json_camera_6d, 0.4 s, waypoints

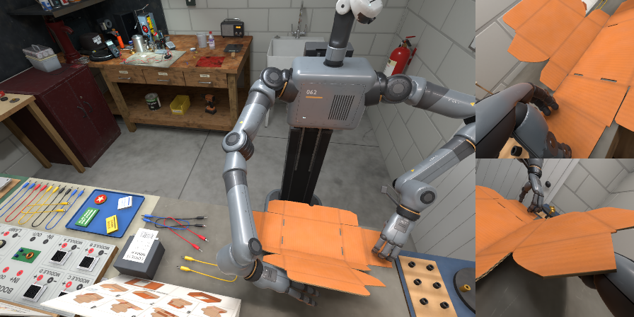R 140 398 713, 27 73 63, 93 -2 -38, 28, tips 57 103 74, 33 142 96, 6 153 101, -22 144 97. L 510 303 811, 2 73 69, 60 -56 57, 62, tips 16 -7 123, 27 -86 125, 6 -86 124, -16 -86 121. Base. Camera 831, -4 -71 -70
{"right": {"position": [0.140, 0.398, 0.713], "rotation": [0.262, -0.686, 0.679, 0.925, -0.020, -0.378], "gripper": 0.028, "thumb": [0.057, 0.103, 0.074], "index": [0.033, 0.142, 0.096], "middle": [0.006, 0.153, 0.101], "ring": [-0.022, 0.144, 0.097]}, "left": {"position": [0.510, 0.303, 0.811], "rotation": [-0.797, -0.405, 0.449, 0.604, -0.556, 0.571], "gripper": 0.062, "thumb": [0.016, -0.007, 0.123], "index": [0.027, -0.086, 0.125], "middle": [0.006, -0.086, 0.124], "ring": [-0.016, -0.086, 0.121]}, "base": [0.000, 0.000, 0.000]}

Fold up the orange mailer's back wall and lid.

{"right": {"position": [0.139, 0.399, 0.713], "rotation": [0.263, -0.686, 0.678, 0.925, -0.020, -0.379], "gripper": 0.028, "thumb": [0.058, 0.103, 0.074], "index": [0.033, 0.142, 0.096], "middle": [0.006, 0.153, 0.101], "ring": [-0.022, 0.144, 0.097]}, "left": {"position": [0.506, 0.313, 0.818], "rotation": [-0.773, -0.426, 0.469, 0.634, -0.541, 0.553], "gripper": 0.063, "thumb": [0.016, -0.007, 0.123], "index": [0.027, -0.086, 0.125], "middle": [0.006, -0.086, 0.124], "ring": [-0.016, -0.086, 0.121]}, "base": [0.000, 0.000, 0.000]}
